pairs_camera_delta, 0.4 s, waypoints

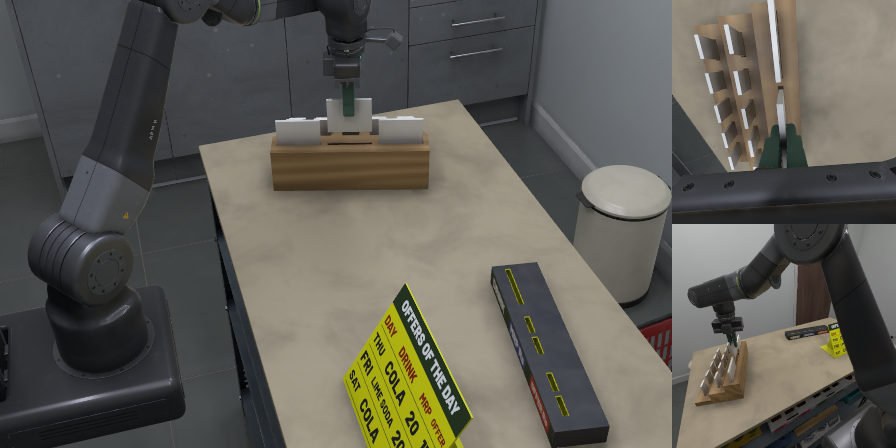R 24 -221 1703, 3 79 62, -3 62 -79, 5. Base. Camera 1047, -4 -79 -62

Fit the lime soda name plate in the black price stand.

position x=+20 y=-31 z=-62 rotation rx=-0.4 ry=-7.6 rz=-5.9 grip=-5 | base forward=+0 left=+0 turn_left=+0.0
